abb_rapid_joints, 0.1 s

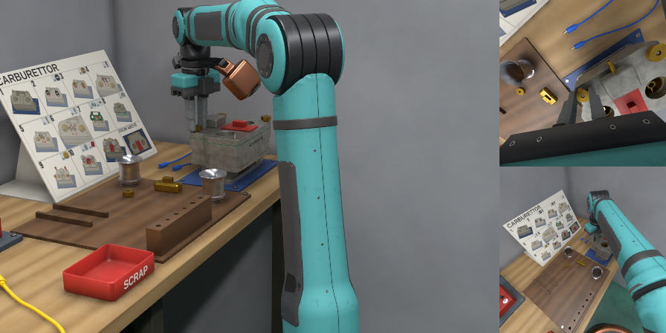R joints 12 7 90 0 83 155, 713 -142 124, 0 0 -100, 21 -98 0, 22. Camera -736 672 539, 80 -53 -30, -55 -83 0
MoveAbsJ [12.3,6.7,89.7,0.1,83.4,155.4], vmax, fine, tool0;
g_MoveTo 21.9;

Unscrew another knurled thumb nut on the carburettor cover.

MoveAbsJ [12.3,6.7,89.8,0.1,83.5,122.9], vmax, fine, tool0;
g_MoveTo 0.0;
